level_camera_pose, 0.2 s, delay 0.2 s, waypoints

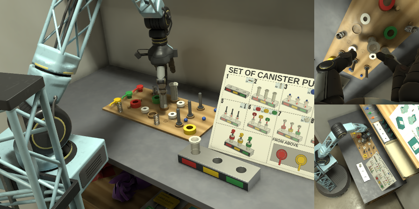R -37 656 1369, 0 100 -1, 11 1 99, 52, tips 0 -39 176, 30 125 157, 0 36 178, -30 123 158. Camera 1637, -5 48 88, 100 10 0
R491664592500600499511501599052t500500500i500500500m500500500r500500500

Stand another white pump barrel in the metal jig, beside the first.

R489665598500600500510500599052i500501499r500502498
